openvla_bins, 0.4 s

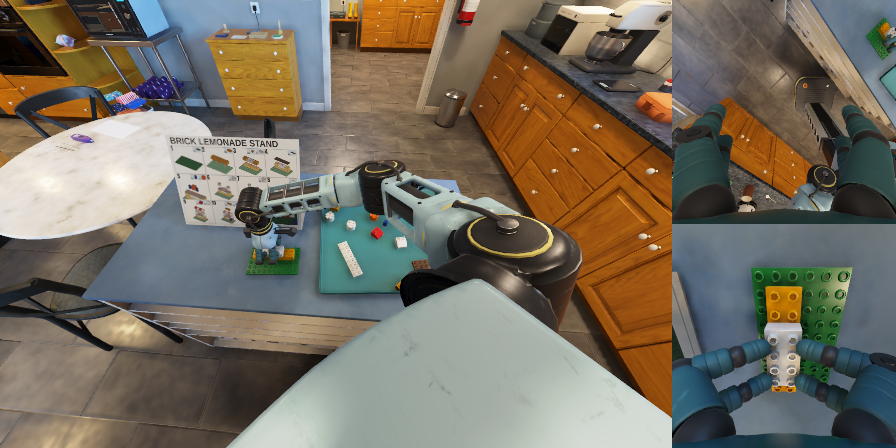R -199 87 707, 0 59 81, 1 81 -59, 20, tips 19 -19 108, 19 18 107, -19 17 107, -19 -19 108. L -466 114 16, 0 61 79, 75 -52 40, 112, tips 19 66 131, 19 -66 131, -19 -66 131, -19 66 131. Base. Head -41 52. Camera 647, 0 -61 -79

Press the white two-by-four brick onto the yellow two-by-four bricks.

127 120 120 128 128 128 55 128 120 130 128 137 131 128 138 131 128 118 132 127 127 130 128 128 128 255 128 128 128 128 128 128 128 128 128 128 128 128 128 128 128 128 128
